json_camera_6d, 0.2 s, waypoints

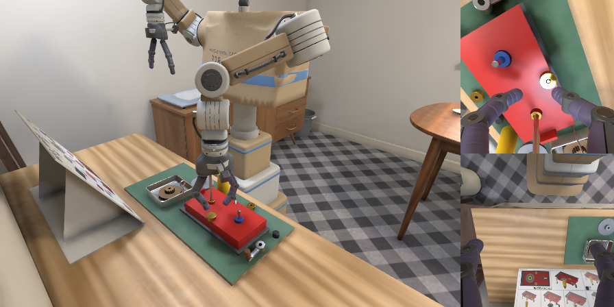R -251 -313 989, 1 88 47, 68 34 -65, 126, tips 0 -74 146, 0 74 147. L -36 124 689, 0 88 47, -93 17 -32, 35, tips 0 26 146, 0 -26 147. Base. Camera 522, 0 -88 -47
{"right": {"position": [-0.251, -0.313, 0.989], "rotation": [0.730, -0.324, 0.602, 0.683, 0.339, -0.647], "gripper": 0.126, "thumb": [0.000, -0.074, 0.146], "index": [0.000, 0.074, 0.147]}, "left": {"position": [-0.036, 0.124, 0.689], "rotation": [0.359, 0.436, -0.825, -0.933, 0.165, -0.319], "gripper": 0.035, "thumb": [0.000, 0.026, 0.146], "index": [0.000, -0.026, 0.147]}, "base": [0.000, 0.000, 0.000]}

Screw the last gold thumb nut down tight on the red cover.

{"right": {"position": [-0.251, -0.313, 0.990], "rotation": [0.731, -0.324, 0.601, 0.683, 0.338, -0.648], "gripper": 0.126, "thumb": [0.000, -0.074, 0.146], "index": [0.000, 0.074, 0.147]}, "left": {"position": [-0.019, 0.118, 0.701], "rotation": [0.615, 0.370, -0.697, -0.789, 0.294, -0.540], "gripper": 0.035, "thumb": [0.000, 0.026, 0.145], "index": [0.000, -0.026, 0.146]}, "base": [0.000, 0.000, 0.000]}
